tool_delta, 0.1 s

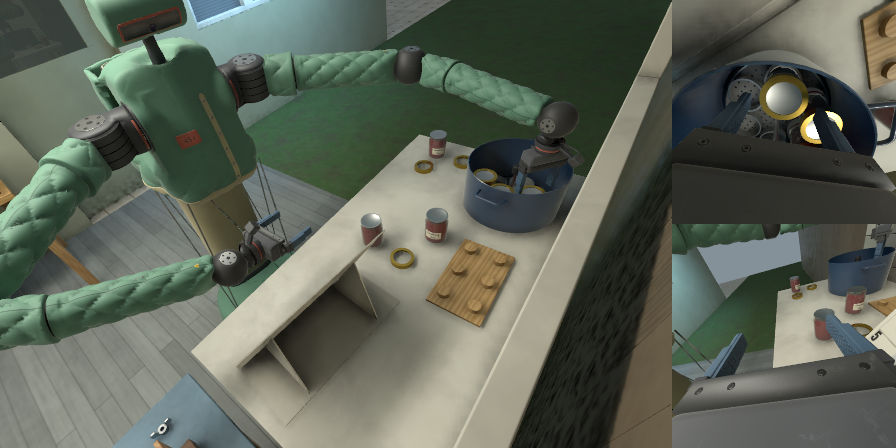R -214 630 662, 62 14 78, 78 0 -62, 110. L 490 701 792, -1 100 -1, -98 -1 -20, 87. Base. Camera 1621, -10 70 71, 99 14 0

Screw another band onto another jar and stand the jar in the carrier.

R500500500500500500500 L501507460501500498501 B500500500
